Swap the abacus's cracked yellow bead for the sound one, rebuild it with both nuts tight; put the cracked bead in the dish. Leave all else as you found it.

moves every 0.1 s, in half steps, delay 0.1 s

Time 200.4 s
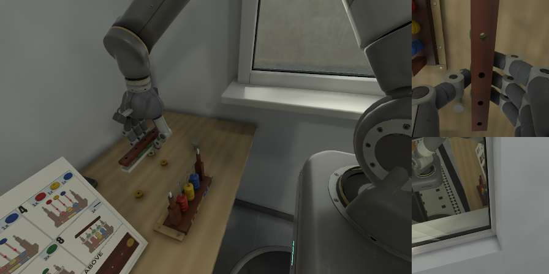C536 R457584362494600503407493537020t500477675i530519678m500520678r470520678e541456344

R569494449e546464461
R567498450
R557502457497498500500
R545502465
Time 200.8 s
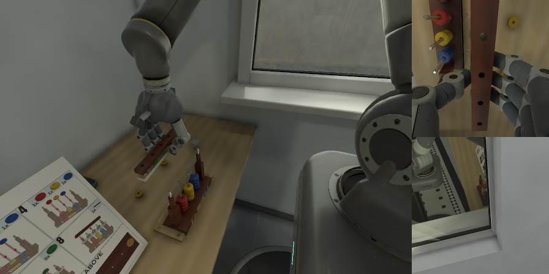C536 R472583351493600503407493537020t500477675i530519678m500520678r470520678e550449335

R530500476
R519500485
R509500492
hold
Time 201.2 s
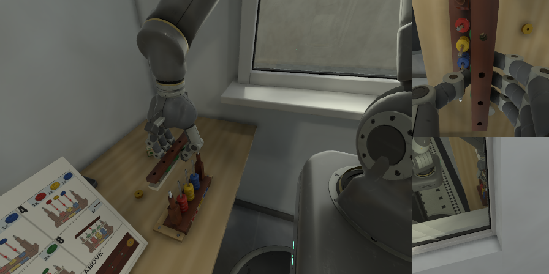C536 R478583346493600503407493536020t500477675i530519678m500520678r470520678e553446331

hold
hold
R506500500
R514500496
